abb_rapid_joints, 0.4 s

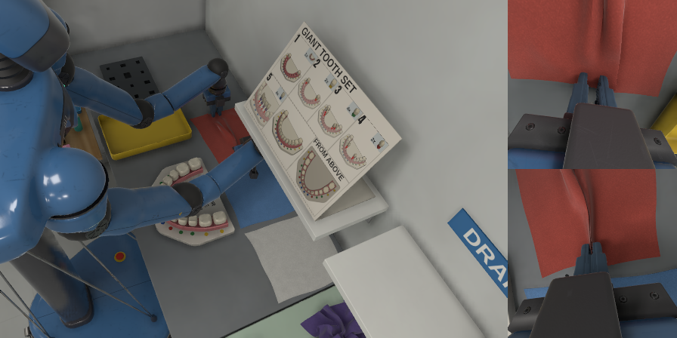R joints -25 40 50 33 -76 -71, 601 154 20, -1 58 -82, 100 2 0, 4. L joints 17 29 74 0 -103 -106, 584 370 14, 0 0 -100, -100 -1 0, 16. Torso joints 613. Base. Camera 163 -695 1252, 30 50 -81, 92 -38 10
T_ROB_R: MoveAbsJ [-24.7,39.8,49.7,32.9,-76.4,-70.6], vmax, fine, tool0;
T_ROB_R: g_MoveTo 3.9;
T_ROB_L: MoveAbsJ [17.0,29.3,74.1,-0.1,-103.4,-106.3], vmax, fine, tool0;
T_ROB_L: g_MoveTo 16.0;
Set_torso [612.6];
Set_base [0.0,0.0,0.0];

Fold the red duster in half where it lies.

T_ROB_R: MoveAbsJ [-24.7,40.0,49.2,32.7,-76.2,-70.7], vmax, fine, tool0;
T_ROB_R: g_MoveTo 5.9;
T_ROB_L: MoveAbsJ [16.9,29.6,75.6,-0.1,-105.1,-106.2], vmax, fine, tool0;
T_ROB_L: g_MoveTo 56.0;
Set_base [0.0,0.1,0.0];
